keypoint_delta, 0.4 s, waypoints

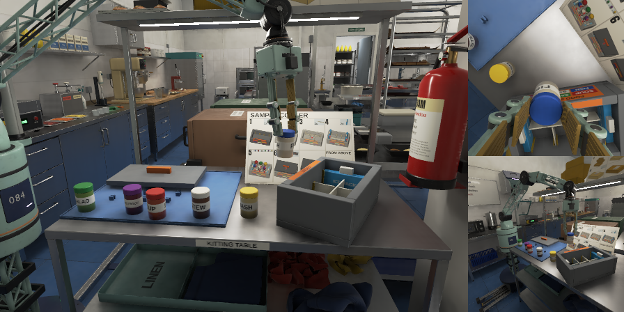R 158 182 944, 9 98 -16, 81 2 59, 53. Base. Camera 1302, 0 28 96, 100 2 0

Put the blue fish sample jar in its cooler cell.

R639529508547501500494498525 B500500500
